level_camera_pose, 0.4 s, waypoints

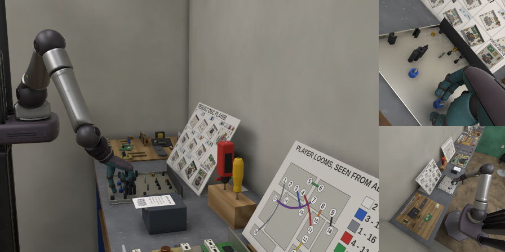R -236 527 1406, 1 100 1, 83 -1 56, 27, tips 15 24 125, 24 66 125, 6 66 125, -10 40 63, -21 39 58. Base. Camera 1368, 0 21 98, 100 -1 0
R441632601501600501583499556027t500500500i500500500m500500500r500500500l500500500 B500500500

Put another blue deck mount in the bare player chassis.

R440618612501600501583499556024t500503500m500501500r500500503l500500502
